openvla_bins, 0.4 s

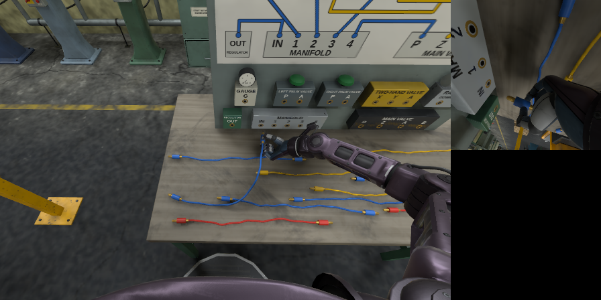R 122 -36 694, -84 -45 31, -6 64 77, 3, tips 14 28 90, 15 49 92, 5 38 53, -9 36 47, -18 35 43. Base. Head 2 56. Camera 1447, 0 -56 -83

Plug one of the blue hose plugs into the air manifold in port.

130 115 153 119 134 132 0 128 128 128 128 128 128 128 128 128 128 128 128 128 128 128 128 128 128 128 128
